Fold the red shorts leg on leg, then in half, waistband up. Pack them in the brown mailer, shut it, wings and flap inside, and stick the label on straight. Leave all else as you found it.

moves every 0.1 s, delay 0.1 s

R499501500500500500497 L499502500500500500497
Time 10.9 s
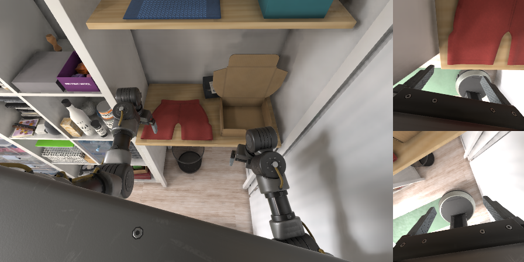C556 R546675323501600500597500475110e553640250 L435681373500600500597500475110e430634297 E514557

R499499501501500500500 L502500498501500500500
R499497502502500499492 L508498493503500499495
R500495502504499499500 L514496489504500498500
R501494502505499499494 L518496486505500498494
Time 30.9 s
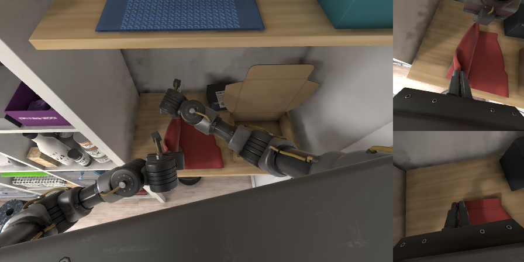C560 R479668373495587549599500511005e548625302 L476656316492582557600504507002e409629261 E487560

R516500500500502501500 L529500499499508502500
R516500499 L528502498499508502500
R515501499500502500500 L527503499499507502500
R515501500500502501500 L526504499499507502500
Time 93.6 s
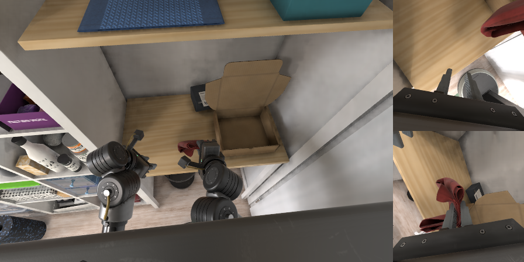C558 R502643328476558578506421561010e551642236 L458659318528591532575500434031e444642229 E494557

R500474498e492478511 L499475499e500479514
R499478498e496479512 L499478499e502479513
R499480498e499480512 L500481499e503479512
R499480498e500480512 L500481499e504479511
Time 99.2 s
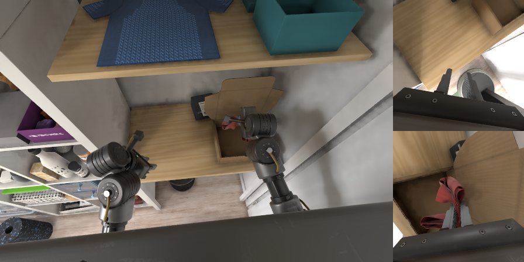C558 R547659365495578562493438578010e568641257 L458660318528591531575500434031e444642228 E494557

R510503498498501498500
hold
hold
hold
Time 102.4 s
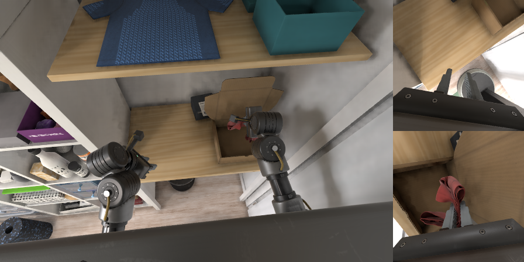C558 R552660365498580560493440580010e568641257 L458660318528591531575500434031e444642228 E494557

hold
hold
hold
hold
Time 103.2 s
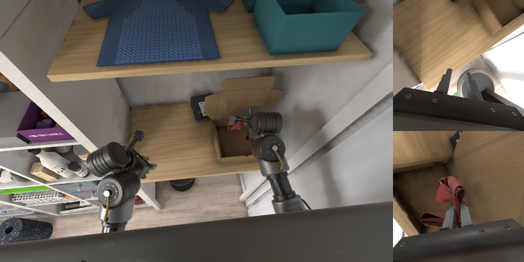C558 R552660366498580560493440580010e567641257 L458660318528591532575500434031e444642228 E494557

R504511510e487497517
R505512510500501499500e491496518
R505512510
R504513509499501499500
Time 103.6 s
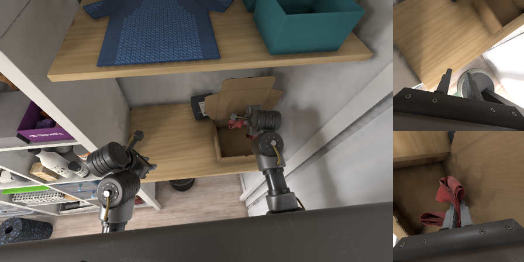C558 R554665371498580560493440580010e562641260 L458660317528591531575500434031e444642228 E494557

R503515507
R503515506500500499500
R502515505500500499500
R501515503
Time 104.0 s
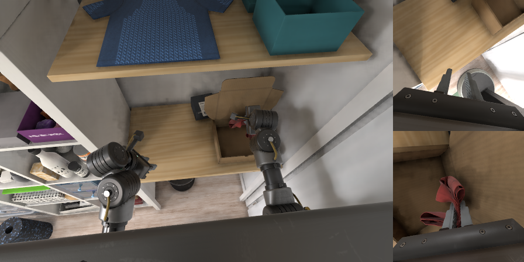C558 R556671375500581559493441580010e560640262 L458660317528591531575500434031e444642228 E494557

R501515501500501499500
R500515499499500499500
R500515497
R498514495498499499500
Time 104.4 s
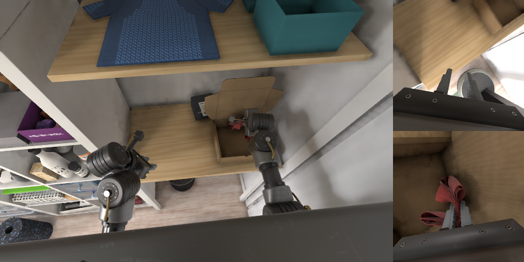C558 R556678376501581559492441581010e561640263 L458660318528591531575500434031e444642228 E494557

R497514493498499499500
R497512492498499500500
R496512490497498500500
R495510491e494498508
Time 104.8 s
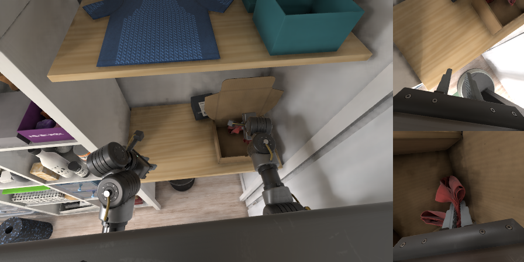C558 R556684374501582557491444582010e561640262 L458660317528591531575500434031e444642228 E494557

R496508492498499500500
R497504494
R499501497
hold
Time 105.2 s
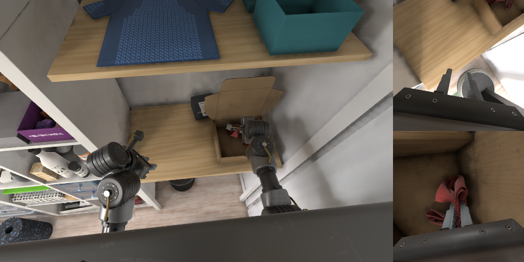C558 R554687372500584554490446583010e559640261 L458660318528591531575500434031e444642228 E494557

hold
hold
R497501497
R495502496499499500500
R493503495
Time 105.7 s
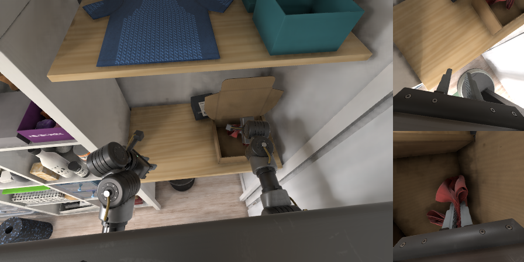C558 R553687371500584554490446583010e559640261 L458660318528591531575500434031e444642228 E494557

R493504494498499500500
R492505493498499500500
R492505493498499500500
R492505492497499500500
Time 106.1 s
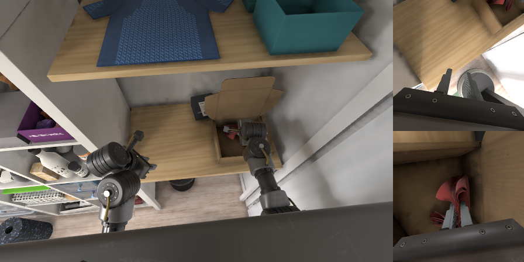C558 R551689369499585552488448584010e559640260 L458660318528591531575500434031e444642228 E494557

R493506492497499500500
R494506491497499500500
R495506491496499500500
R495506491496499500500
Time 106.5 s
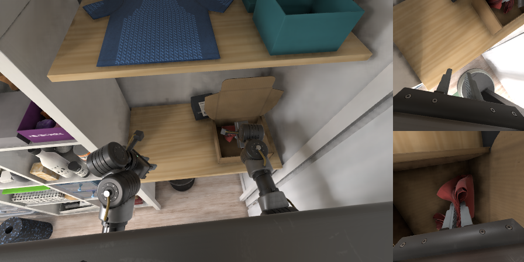C558 R548691366498587549487451586010e558641259 L458660318528591531575500434031e444642228 E494557

R495506491497499499500
R496506491497499499500
R497506492497500499500
R497505493497500500500
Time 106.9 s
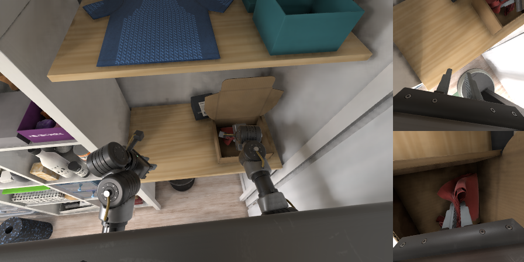C558 R546694363498590544486456589010e559641259 L458660318528591531575500434031e444642228 E494557

R498504494
R499503496499499500500
hold
hold
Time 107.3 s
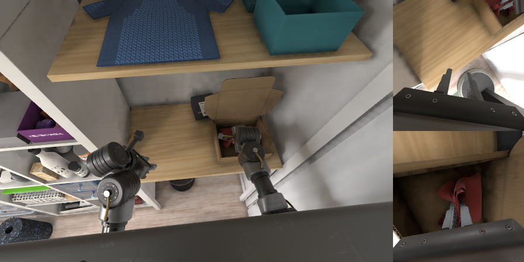C558 R546696361498591542485458589010e558641258 L458660318528591531575500434031e444642228 E494557

hold
R501500497
R502501496499501499500
R503502495
R504502495498501500500
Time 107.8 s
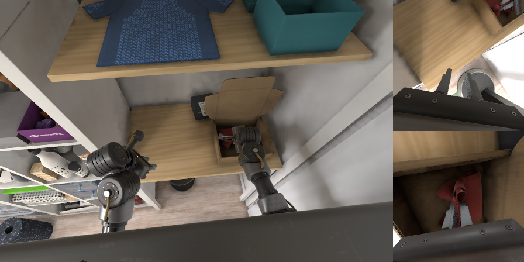C558 R546696361499591542486458590010e559641258 L458660318528591531575500434031e444642228 E494557

R505502494498501500500
R504502494
R503502494499500499500
R502502495499500499518
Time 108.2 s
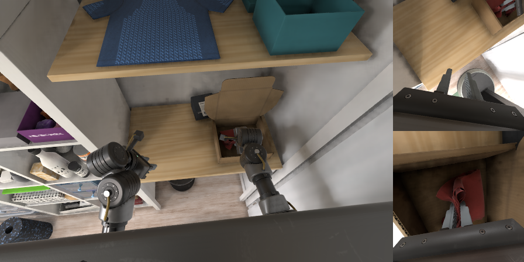C558 R548697359499591540487460591010e559641257 L458660318528591531575500434031e444642228 E494557

hold
R501501498
hold
hold
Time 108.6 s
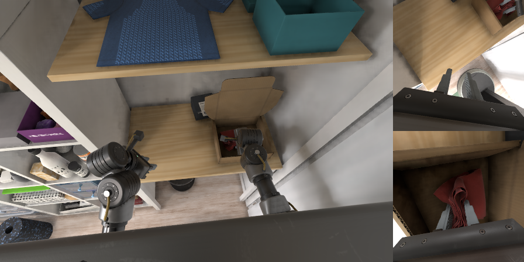C558 R548697358499592540486461591028e560641257 L458660318528591531575500434031e444642228 E494557

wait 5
R500499496499501500500
R500497493
R500496491499500500500
R500496490
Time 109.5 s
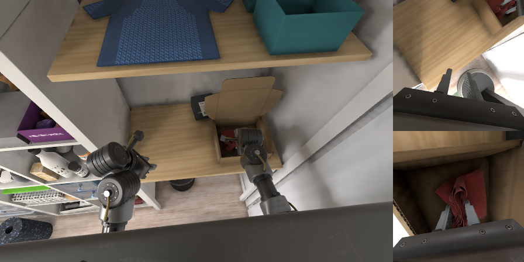C558 R548697357500592539487462591028e561641256 L458660317528591531575500434031e444642228 E494557

R500495491499500500500
R500494490498500500500
R500493490
R500492490499500499500
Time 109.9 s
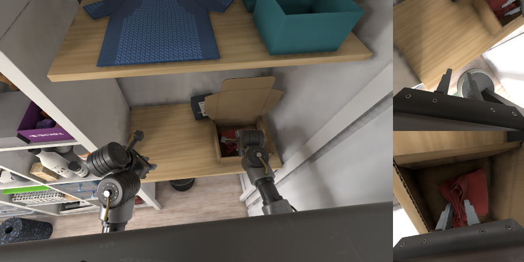C558 R549694353500593537487463592028e562642254 L458660318528591531575500434031e444642228 E494557

R501490490499500499500
R501489490
R500490492499500500500
R500490495
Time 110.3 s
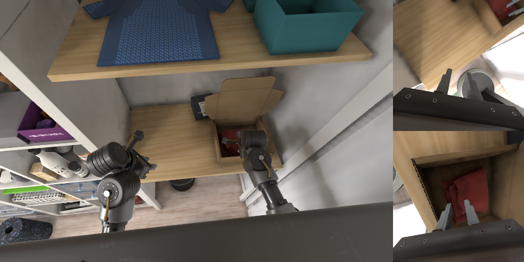C558 R549690350500593536486465593028e565642251 L458660318528591531575500434031e444642228 E494557

R500489498499500500500
R500488499499500500500
R500489499
R499489499499500500500
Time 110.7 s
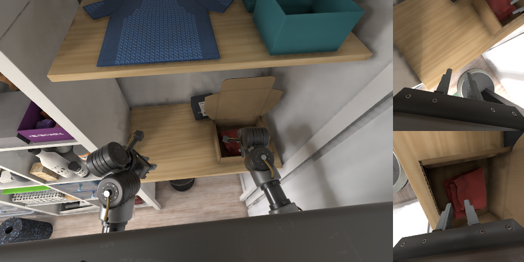C558 R549685349500594534486466593028e567642252 L458660318528591531575500434031e444642228 E494557

R500490500
R500490500
R500491500
R499493500
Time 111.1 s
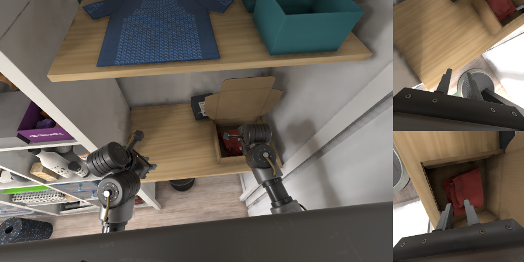C558 R549681349500594533486467593028e569642254 L458660318528591532575500434031e444642228 E494557

R499496499
hold
hold
hold
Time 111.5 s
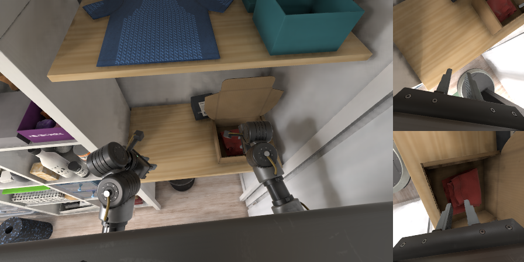C558 R549678349500594533486467593028e569641254 L458660318528591531575500434031e444642228 E494557

R499501496497500500500
R499500492495501500500
R499500490494501500500
R499501489493501500503
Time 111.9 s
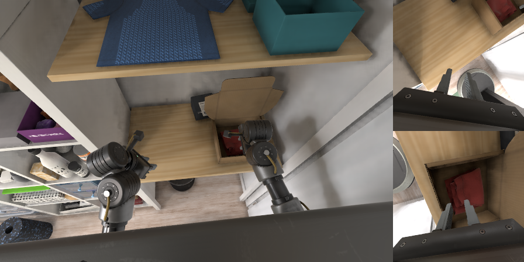C558 R549679347500596529487472595028e569641255 L458660318528591531575500434031e444642228 E494557

R499501488492502501500
R499501487491502501500
R499502487490502501500e494497518
R499503487490502500500
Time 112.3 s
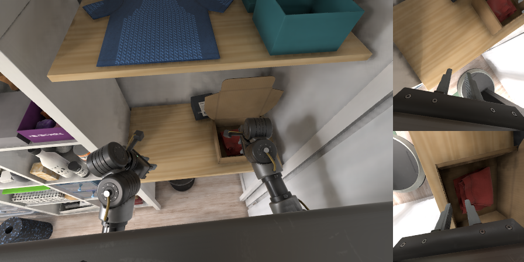C558 R548679342499599516490484598031e568641257 L458660318528591532575500434031e444642228 E494557

R499509486490501500500
R499515487491500499500
R499518491493500499500
R500517495496500499500
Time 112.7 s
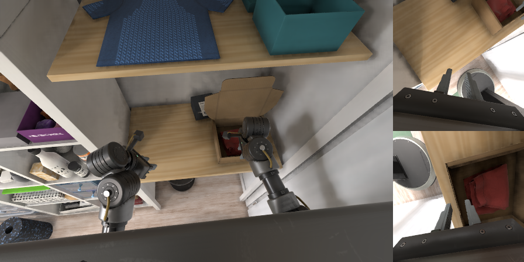C558 R548683338500600503491497600031e567641259 L458660318528591531575500434031e444642228 E494557

R500517497498500500500
R499517499
R499516499
R500513499
